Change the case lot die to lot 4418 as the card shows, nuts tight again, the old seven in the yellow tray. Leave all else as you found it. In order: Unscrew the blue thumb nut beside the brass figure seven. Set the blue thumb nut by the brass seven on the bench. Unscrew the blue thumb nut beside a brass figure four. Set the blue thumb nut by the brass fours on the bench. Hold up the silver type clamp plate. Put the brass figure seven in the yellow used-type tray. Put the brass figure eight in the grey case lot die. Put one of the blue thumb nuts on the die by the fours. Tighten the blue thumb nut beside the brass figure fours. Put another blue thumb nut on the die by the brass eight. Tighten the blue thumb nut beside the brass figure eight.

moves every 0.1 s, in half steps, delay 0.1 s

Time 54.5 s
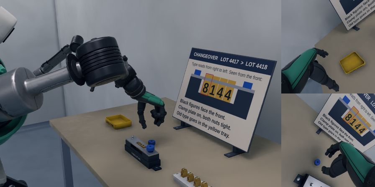C515 R505603528500600501591500541038t515521625i524573626m507573626r490540566l479539560e476529435 L459586600500600499412500453096t515512623i523394624m506394625r490460566l479461560e366582603

R494500421498610501500e496490526
R495500417498610501500e499498522
R495500417498612501500e500500518
R495502417497612503500e499500520
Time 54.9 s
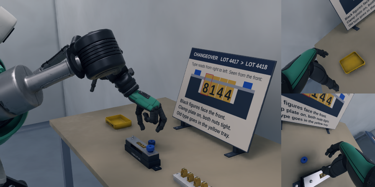C515 R504602513501600501594500466038t515521625i524573626m507573626r490540566l479539560e475526439 L459586600500600499412500453096t515512623i523394624m506394625r490460566l479461560e366582603

R495508425497612503500e500502518
R497518436499612504500e506518518
R496528456499600504500e510530519
R498534475499582504500e511534525
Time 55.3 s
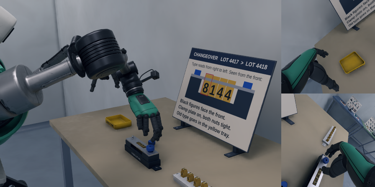C515 R503603498501600501544501410038t515521625i524573626m507573626r490540566l479539560e475527442 L459586600500600499412500453096t515512623i523394624m506394625r490460566l479461560e366582603

R498532491498560501500
R500524498498540501500
R498514500500524502500
hold
